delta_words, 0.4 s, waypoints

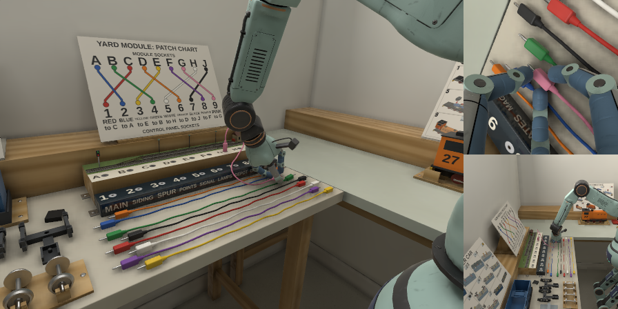R 141 307 726, 48 79 39, -61 62 -49, 20, tips 0 -18 147, 16 8 146, -16 8 146. Base. Camera 326, 1 33 94, 100 -4 0

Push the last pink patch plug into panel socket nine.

R right 1 down 3 tipaway 0 close 14t500509500i496499500m506497500 B500500500
